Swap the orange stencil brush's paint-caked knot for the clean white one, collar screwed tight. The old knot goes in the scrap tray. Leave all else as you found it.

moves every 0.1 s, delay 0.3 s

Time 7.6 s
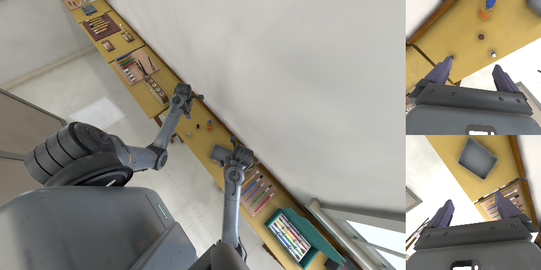C569 R537679278496600506595502530094e523644189 L479693365505600504491505400094e448646277

hold
B500501504
B501503515
B502505529
B502508543
B502511555
B502512564
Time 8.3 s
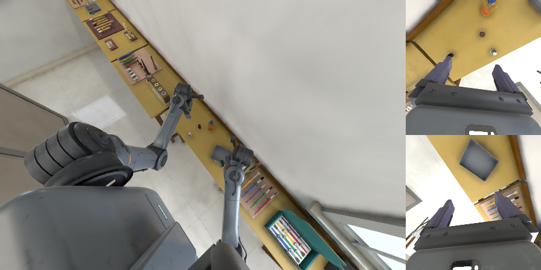C569 R537679278496600506595502530094e523644189 L479693365505600504491505400094e447646277

B503513570
B503514572
B503514572
B503512568
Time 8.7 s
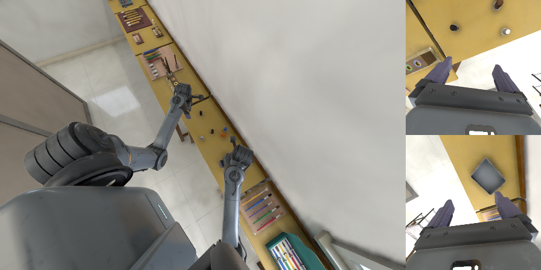C569 R537679278496600506595502530094e523644189 L479693365505600504491505400094e448646277

B502511561
B502510551
B502507539
B501504525
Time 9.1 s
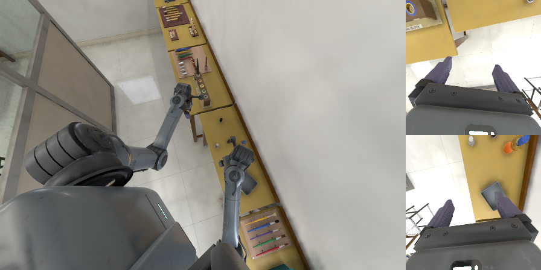C569 R537679278496600506595502530094e524644189 L479693365505600504491505400094e448646277

B500502511
hold
hold
B500500500
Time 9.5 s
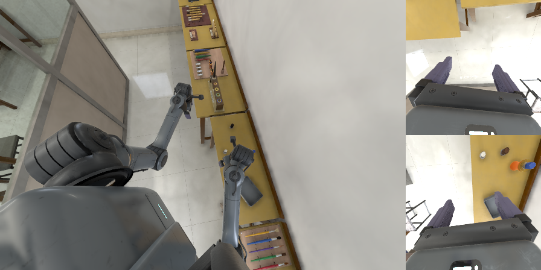C569 R537679278496600506595502530094e524644189 L479693365505600504491505400094e448646277

R501499501500499499500
R504496505502497497500
R509491511504494494500
R513485517506491490500
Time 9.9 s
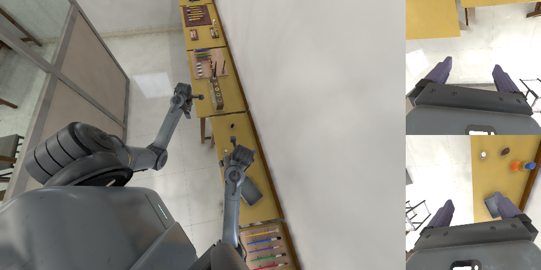C569 R537679278497600506595501530094e524644189 L479693365505600504491505400094e448646277

R516479523508488486500
R518473527510484483500
R518468531512481480500
R515463533512478478500
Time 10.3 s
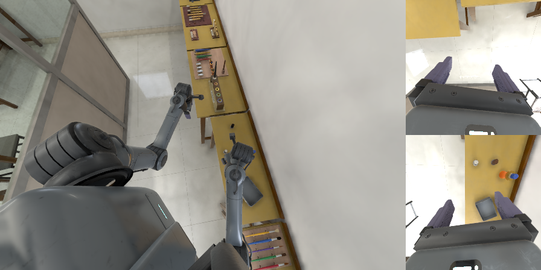C569 R542673286510598515589484542094e531643191 L479693365505600504491505400094e448646277

R511459534512475476500
R505458534512472475500
R498459531511469474500
R491462526508467473500e543475503
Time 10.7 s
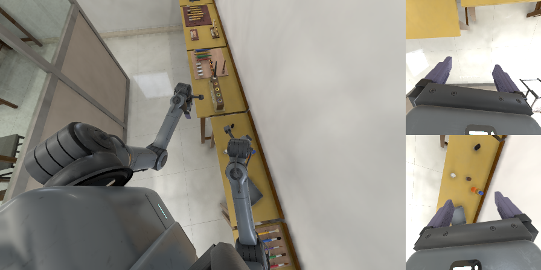C569 R549657300532586539560449561094e546638194 L479693365505600504491505400094e448646277

R486469519506466473500e546469503
R484478511503465473500e544466501 L501500500
R483489502499465474500e541464498
R485499493495466475500e539460497
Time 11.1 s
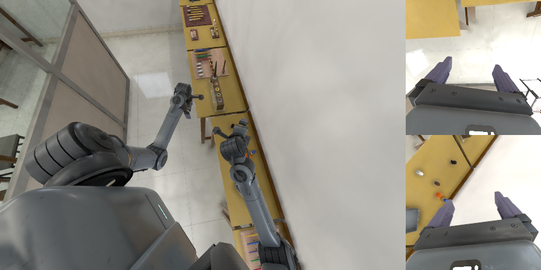C569 R545641311537564567501428569094e565626196 L479693365505600504491505400094e447646277

R491509483491467477500e536458494
R499517473488469478500e533458490
R508523465485472479500e529457489
R516526459482476481500e525457489
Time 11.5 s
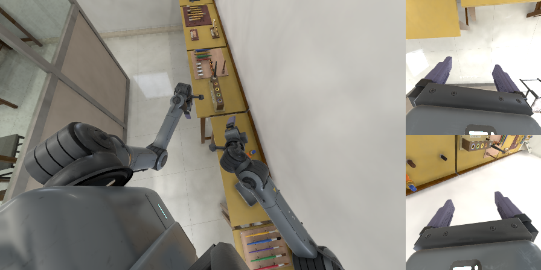C569 R539639309522557579441443557094e582608195 L479693365505600504491505400094e448646277

R523525454481480484500e520458488
R529523450480483486500e518459486
R532520449480487487500e515462487
R533516450481490489500e511466487
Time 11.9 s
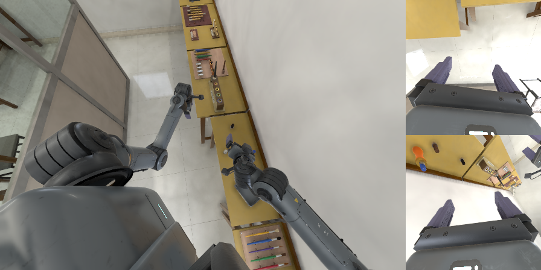C569 R545650291512571569410478538094e594590189 L479693365505600504491505400094e448646277

R532511452482492491500e508470487
R530507456484495493500e507474487
R526505462486497494500e504479491
R520503470489498495500e503483494
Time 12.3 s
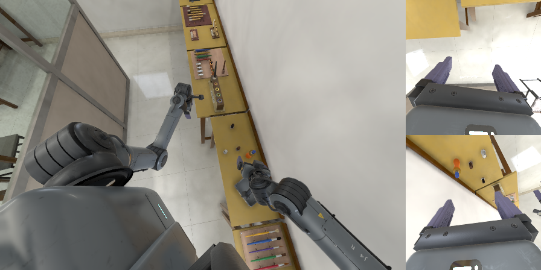C569 R559657269515586550403503524094e599574182 L479693365505600504491505400094e448646277

R514501478492498497500e502486495
R509500486495499498500
R504500493
hold
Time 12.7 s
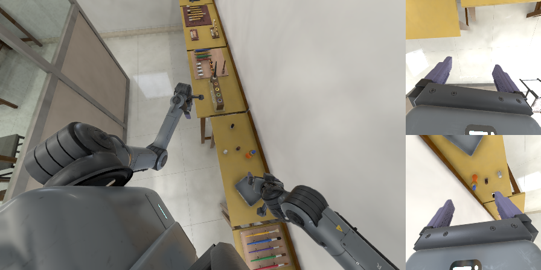C569 R569658255519591536403513519094e601567178 L479693365505600504491505400094e448646277

hold
R500500501
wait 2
R500500501
hold
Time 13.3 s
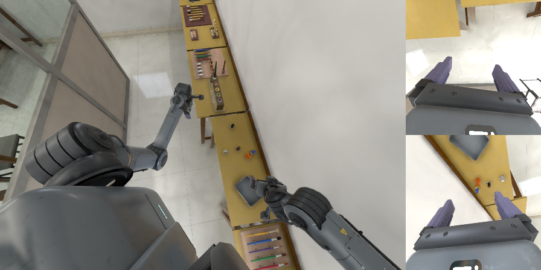C569 R570658254520592534403515518094e601566178 L479693365505600504491505400094e448646277

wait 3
L502500500500502500500
L505499501501504500500
L509499501502506500500
L512498502503509500500
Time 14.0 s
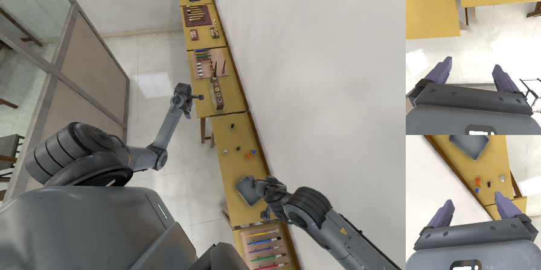C569 R570658254520592534403515518094e601566178 L479693365505600504490505401094e448646277

L516498502503512500500
L519498502504514500500
L522498502505516500500
L525497501506519500500
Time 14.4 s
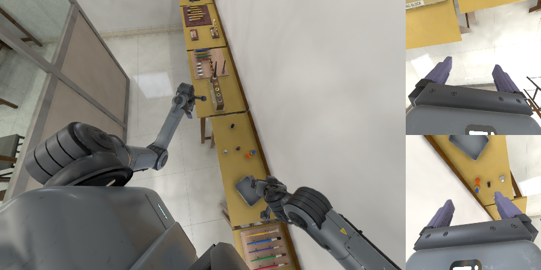C569 R570658254520592534403515518094e601566178 L485693366506600507477509403094e448646278

L528496501506521500500
L530496500507523501500
L533496499508526502500e504499503
L535496498509528503500e506499502
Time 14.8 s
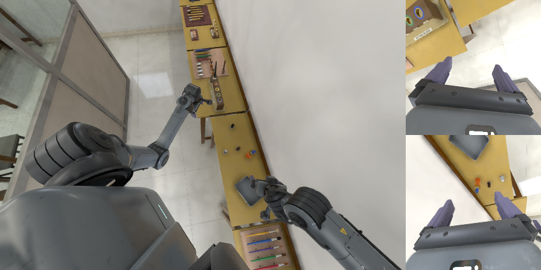C569 R570658254520592534403515519094e601566178 L496691367509599514451516414094e450645279

L538495495510529503500e506499502
L538494494511531504500e504499503
L538495492512533505500e504499503
L539495490513533506500e505498503
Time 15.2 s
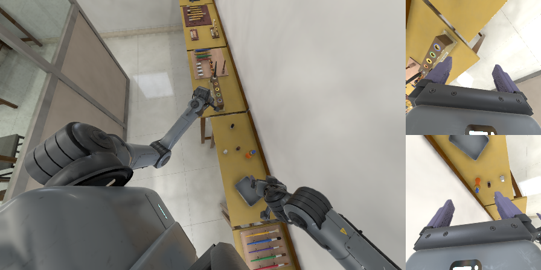C569 R570658254520592534403515519094e601566178 L511689366512597523420523444094e452645280

L540494488514534507500e505498503
L540494487515536508500e505498504
L539495484515537510500e505499503
L538495482516537511500e505498503
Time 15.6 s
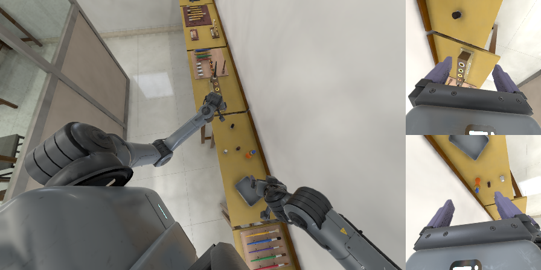C569 R570658254520592534403515518094e601566178 L528687361518592534402521495094e453644282

L537494480518537512500e504498503
L535495478519537513500e504499502
L533496475520537514500e504499502
L531496474521537515500e503499502
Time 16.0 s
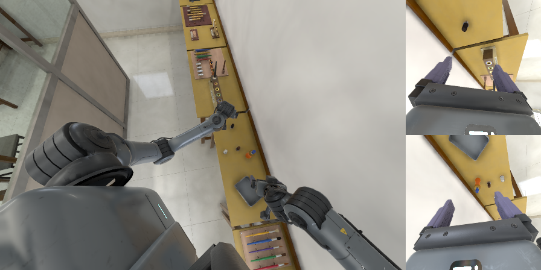C569 R570658254520592534403515518094e601566178 L545685354525586544414498551094e455643284

L529496474522536515500e503498502
L526497472523535516500e503499502
L523497471524534517500e503499502
L521498471525533517500e502499502
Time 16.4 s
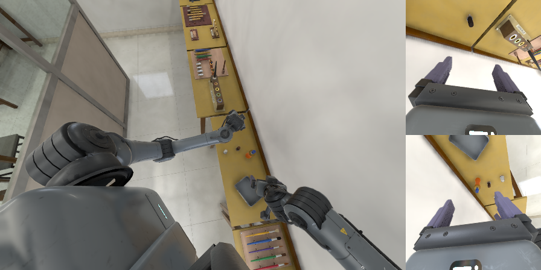C569 R570658254520592534403515518094e601566178 L559683343534577554457461582094e457643285

L518498471526532518500e502498503
L515499470526530518500e502499503
L513499471526529518500e501499502
L510500471527528518500e501499502
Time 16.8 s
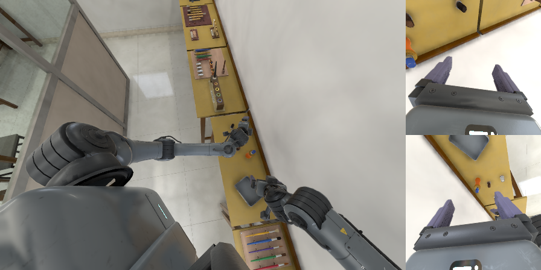C569 R570658254520592534403515518094e601566178 L568682330545565561512428568094e458642286

L508500472528526517500e500499503
L505500473527524516500e500499503
L503500474526522516500e500499503
L502500475526520515500e500499502
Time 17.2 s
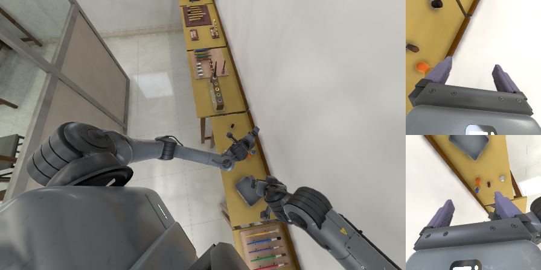C569 R570658254520592534403515518094e601566178 L573682317556552565553418520094e459642287

L500501476526519514500e500499502
L499501477525518513500e500499503
L498500479524516512500e500499503
L497500481523514511500e500500502
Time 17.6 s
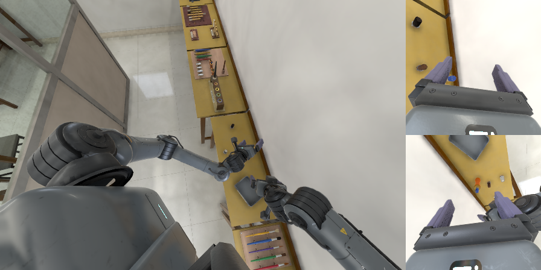C569 R570658254520592534403515518094e601566178 L574682306565540564570435470094e459641288

L496501483521512510500
L496501485519511509500
L496500486518510508500
L496500488516508506500
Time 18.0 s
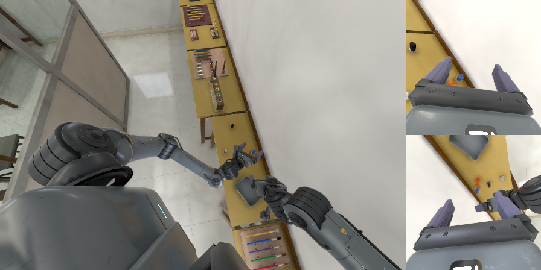C569 R570658254520592534403515518094e601566178 L572682297573530561568463437094e459641289

L496501490513507505500
L497501491511506505500
L497500493509505504500
L498500494507503502500
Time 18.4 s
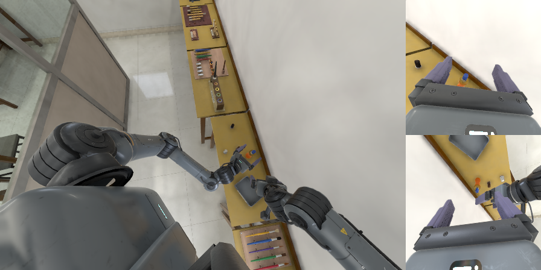C569 R570658254520592534403515518094e601566178 L570682292578524558561488422094e459640290

L498500497505502501500
hold
hold
hold
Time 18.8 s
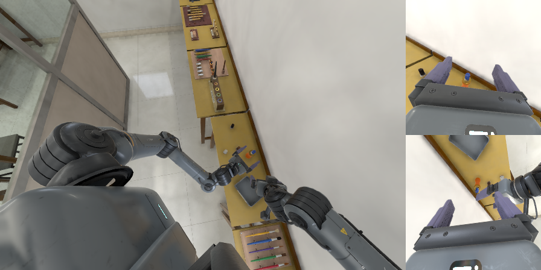C569 R570658254520592534403515518094e601566178 L569682289580521556557499418094e458640290

hold
R500501500 L500501500
R500505500e500504501 L500504500e500504499
R500510500e500510501 L500510499e500510500
R500515500e500516501 L500516500e500517500
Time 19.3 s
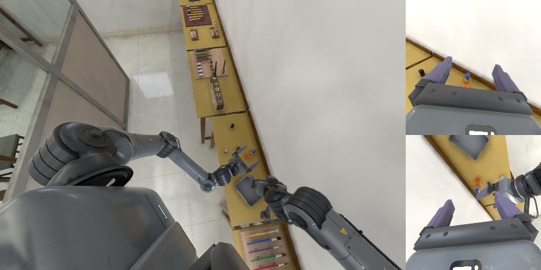C569 R570658254520592534403515518094e601566178 L569682289580521556557500418094e458640290

R500520500e500520500 L500520500e500520500
R500525500e500524500 L500525500e500521498
R500525500e500523500 L500524500e500521498
R500523500e500522500 L500522500e500521499
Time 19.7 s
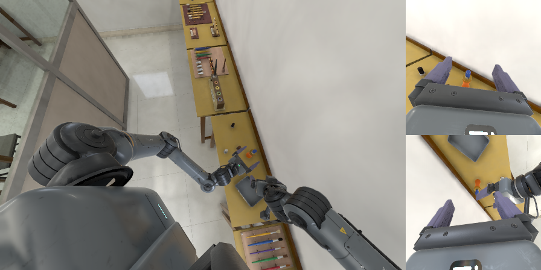C569 R570658254520592534403515518094e601566178 L569683289580521556557500418094e458641290

R500521500e500521500 L500521500e500521500
R500520500e500521500 L500521500e500521500
R500520500e500521500 L500521500e500521500
R500521500e500521500 L500521500e500521500
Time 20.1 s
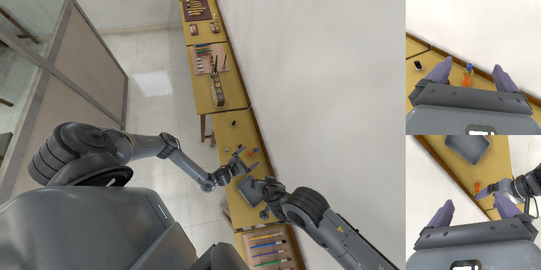C569 R570660254520592534403515519094e601567178 L569684289580521556557499418094e458641290

R500521500e500521500 L500521500e500521500
R500520500e500521500 L500520500e500521500
R500520500e500520500 L500520500e500520501
R500519500e500519500 L500519500e500520501
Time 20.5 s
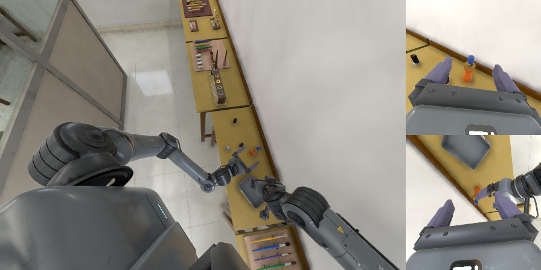C569 R570660254520592534403515519094e601567178 L569684289580521556557499418094e458641289

R500519500e500520500 L500519500e500520501
R500520500e500521500 L500520500e500521500
R500521500e500521500 L500521500e500521500
R500520500e500520500 L500520500e500520501
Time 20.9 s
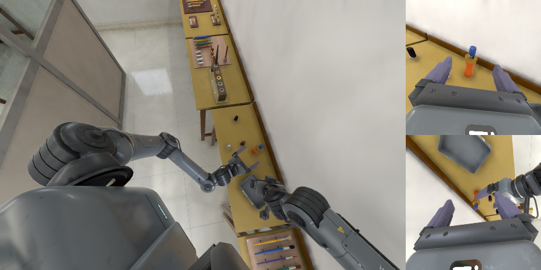C569 R570660254520592534403515518094e601567178 L569684289580521556557500418094e458641290

R500516500e500517500 L500516500e499520502
R500510500e500512500 L500510500e499515503
R500504500 L500504500e500507501
hold
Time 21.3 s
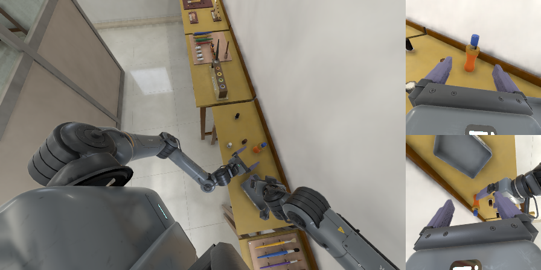C569 R570659254520592534403515518094e601567178 L569683289580521556557500418094e458641290

hold
hold
hold
L505506504500500501476
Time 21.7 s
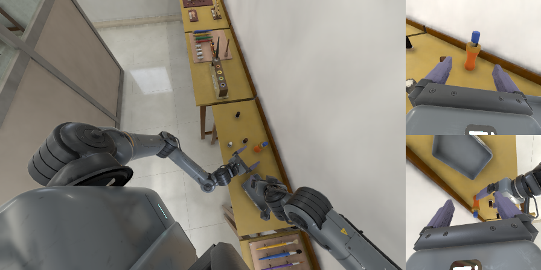C569 R570658254520592534403515518094e601566178 L569682289580521556557500418094e458640290

L511512509
L517517514500499500500
L521520517
L524519517500499500500
L524515517500499501473
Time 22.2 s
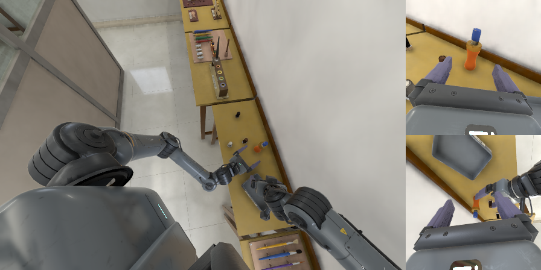C569 R570658254520592534403515518094e601566178 L573685292580521556557500418094e462640289

L522510516500500501500
L519506515
L515503512
L512502508
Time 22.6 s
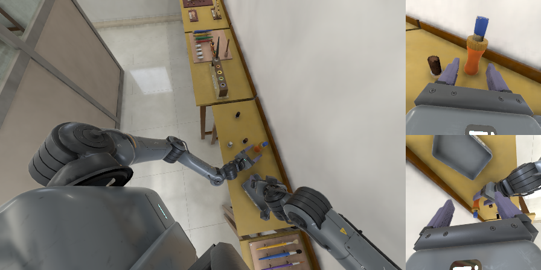C569 R570658254520592534403515519094e601566178 L583693299579521557559500419056e471639284

L506501503
L501500501
hold
hold
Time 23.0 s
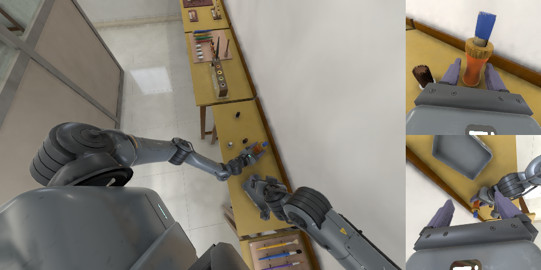C569 R570658254520592534403515519094e601566178 L589694304579521557558500419056e475637282

L501500500500500500460
L500500500500500500460
L500500500500500500460
L500500500500500500460
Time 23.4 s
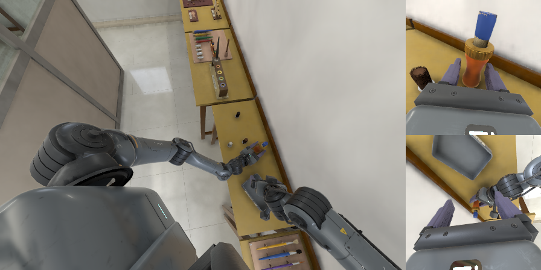C569 R570658254520592534403515518094e601566178 L589694304579521557558501419056e475637282

L500500500500500500461
hold
L500499500
L498494498
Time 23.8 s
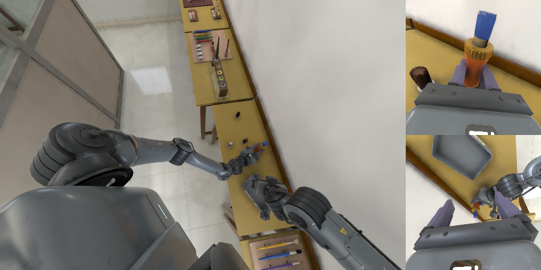C569 R570658254520592534403515518094e601566178 L589694304579521557558501419034e475637282

L495490495
L487492488500502500500
R500501501499501501486 L479495480500503500500
R497502505498503503500 L474499476500503500500
R495503511496505504500 L474500475500503499500
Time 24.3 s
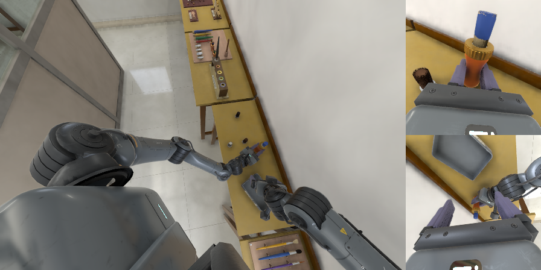C569 R570658254520592534403515518094e601566178 L587691302580521557558501419034e471638285

R494504519494508507500 L474500476500503499500
R491505526492512509500 L474499476500503500500
R489506530490514510500 L474500475501503500500
R488506530489515510500 L476500478501503499500e487503500
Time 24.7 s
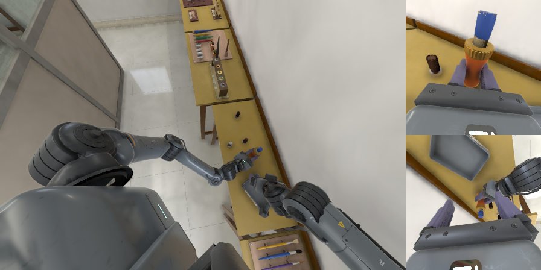C569 R568659257518594529403511524086e599567186 L576691292582521553554500416034e461641287

R488506528489514509500 L483504483e492502499
R489505527490513508500 L490507491500501500500
R492504520492510506500e482500531 L496507495
R495502513495507504500e487495522 L499506498
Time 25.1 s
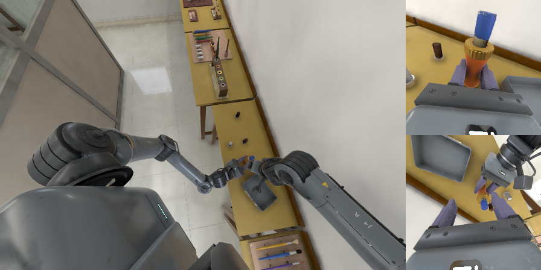C569 R564662270507599511410502543080e592569205 L565691282585521549550501413034e456642287

R499501507
R500500502499501500500
L500500500
hold
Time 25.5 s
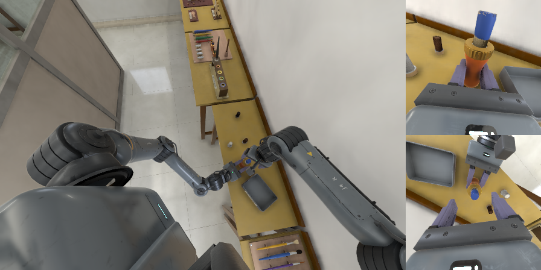C569 R560663278500600500416500555080e586569214 L563694280585521549550501413034e455643286

hold
hold
R501500500
R501500499
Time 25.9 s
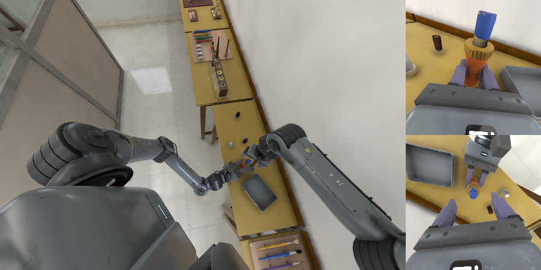C569 R560663278500600499416500555080e586569215 L563694280585521549550501413034e455643286

hold
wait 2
R500506501500503500490
R500514501501507500500
R499523500501512500500
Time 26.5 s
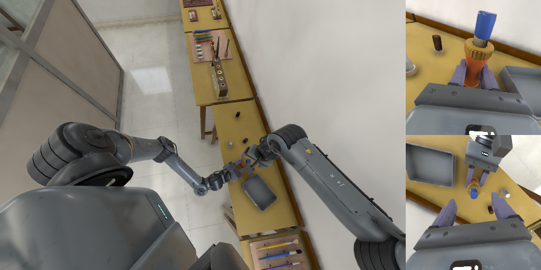C569 R561663278500600499416500555080e586569214 L564694280585521549550501413034e455643286

R499529499500515500484
R499530500500516500500
R500526501500515500500
R500520500500512500500
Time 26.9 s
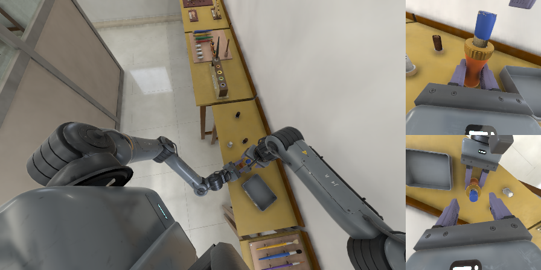C569 R560670278500600500425500566063e585576215 L564694280585521549550501413034e455643286

R500515500500509500500
R500508500
R500502500501501500500
hold
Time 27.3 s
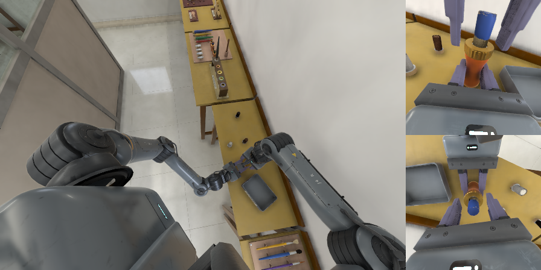C569 R560681278500600500439500580058e583583215 L564694280585521549550501413034e455643286

hold
hold
hold
hold
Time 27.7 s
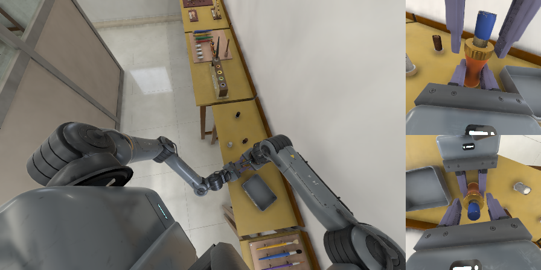C569 R560682278500600500441499581058e583583215 L564694280585521549550501413034e455643286

R500500501
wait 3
R500500500500500500460
R500500500500500500460
R500500500500500500460
hold
R500500500500500500460
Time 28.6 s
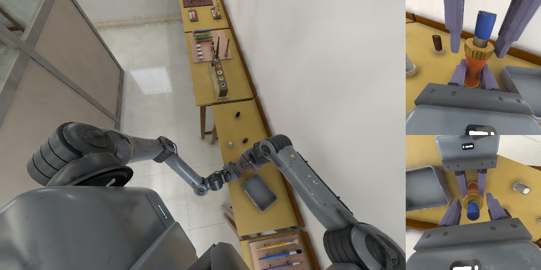C569 R560682278500600500441499581058e583583215 L564694280585521549550501413034e455643286

R500500500500500500460
R500500500500500500490
R500500500500500500490
R500500500500496500490e499496504
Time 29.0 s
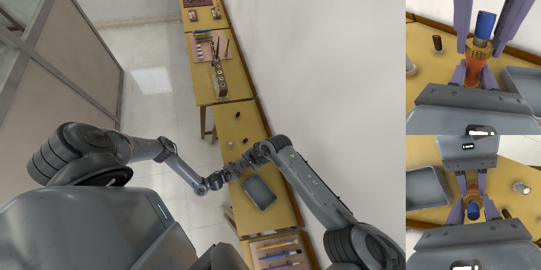C569 R560682278500600500441499581042e583583215 L563694280585521549550501413034e455643286

R500500500500489500500
R500500500500479500500
R500500500500469500500
R500500500500460500500
R500500500500452500500e498482508
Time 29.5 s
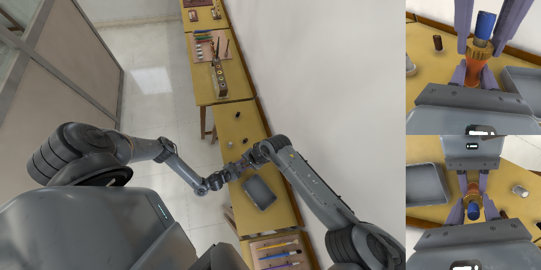C569 R560682278500600500429499570042e583581216 L563694280584521549550501414034e455643285

R500500500500447500500 L500499500500501500500
R499500500500445500500
R499500500500445500500
R500500500500445500500e494483510
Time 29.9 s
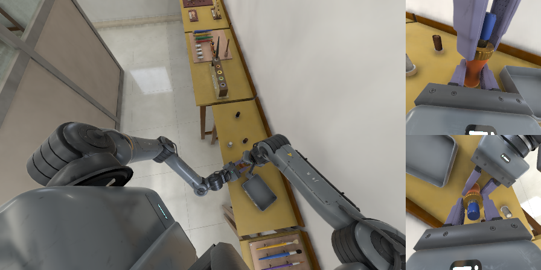C569 R560682278499600500400499508042e582575219 L563694280585521548549501413034e455643286

R500500500500445500500
R500500501500445500500
R499500500500445500500
R500500500500445500500e497493503 Le500500501
